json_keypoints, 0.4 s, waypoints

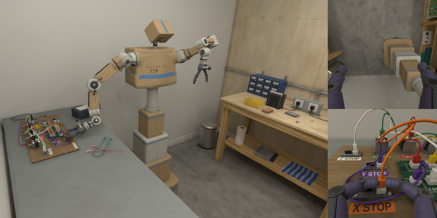R 72 -767 36, -6 -95 -31, -100 6 0, 6, tips 0 -13 129, 0 10 130. L 313 265 378, 0 0 -100, 0 -100 0, 126, tips 0 75 146, 0 -74 147. Base. Camera 1482 -1009 814, -73 57 -38, 59 80 6
{"right": {"points": [79.3, -652.8, 73.0, 85.2, -767.4, 35.7, 59.0, -765.8, 35.7], "thumb": [0.0, -12.6, 128.8], "index": [0.0, 10.3, 129.9]}, "left": {"points": [313.1, 265.7, 498.4, 313.0, 192.4, 378.6, 312.8, 338.5, 378.2], "thumb": [0.0, 74.6, 146.0], "index": [0.0, -74.0, 146.6]}, "base": [0.0, 0.0, 0.000]}

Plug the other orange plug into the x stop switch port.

{"right": {"points": [78.3, -652.2, 72.4, 85.2, -766.7, 34.5, 57.2, -764.9, 34.4], "thumb": [0.0, -14.8, 128.5], "index": [0.0, 12.2, 129.9]}, "left": {"points": [313.6, 263.5, 498.8, 313.5, 190.2, 379.0, 313.3, 336.3, 378.7]}, "base": [-0.1, 0.0, 0.000]}
